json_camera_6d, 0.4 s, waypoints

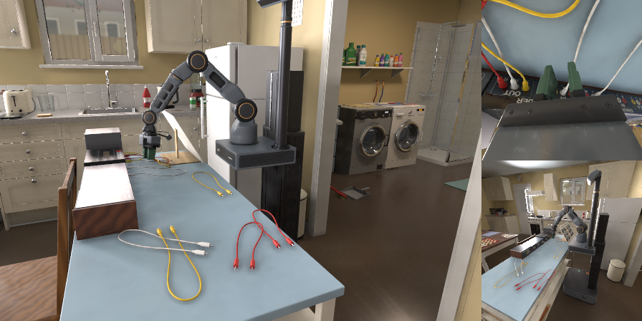R -443 -20 1466, -10 98 18, 79 19 -59, 22. Base. Camera 472, 1 -96 -28
{"arm": {"position": [-0.443, -0.020, 1.466], "rotation": [0.607, -0.084, 0.790, 0.788, 0.189, -0.586], "gripper": 0.022}, "base": [0.000, 0.000, 0.000]}

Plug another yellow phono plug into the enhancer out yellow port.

{"arm": {"position": [-0.341, 0.013, 1.368], "rotation": [0.262, -0.188, 0.946, 0.964, 0.088, -0.250], "gripper": 0.022}, "base": [0.000, 0.000, 0.000]}
